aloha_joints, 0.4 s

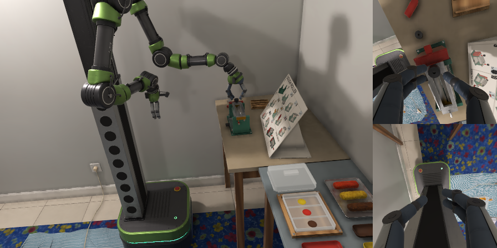R joints -65 -38 123 20 -50 148, 145 -16 962, -1 -4 -100, 0 -100 4, 28, tips 0 -24 146, 12 22 147, -12 22 147. L joints -12 11 80 9 -51 164, 598 118 954, 2 0 -100, 91 -40 2, 31, tips 0 25 145, 12 -24 147, -12 -24 147. Torso joints 830. Base. Camera 406 -1361 1659, -7 86 -50, 99 1 -12
[-0.207, 0.188, 1.403, 0.155, -0.891, 2.871, 0.25, 0.000, 0.025, 0.145, 0.012, -0.024, 0.147, -0.012, -0.024, 0.147, -1.142, -0.665, 2.144, 0.343, -0.875, 2.578, 0.23, 0.000, -0.024, 0.146, 0.012, 0.022, 0.147, -0.012, 0.022, 0.147, 0.830, 0.000, 0.000, 0.000]

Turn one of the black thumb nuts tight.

[-0.213, 0.189, 1.373, 0.121, -0.855, 2.932, 0.25, 0.000, 0.024, 0.145, 0.012, -0.023, 0.147, -0.012, -0.024, 0.147, -1.142, -0.665, 2.144, 0.342, -0.875, 2.579, 0.23, 0.000, -0.023, 0.146, 0.012, 0.022, 0.147, -0.012, 0.022, 0.147, 0.830, 0.000, 0.000, 0.000]
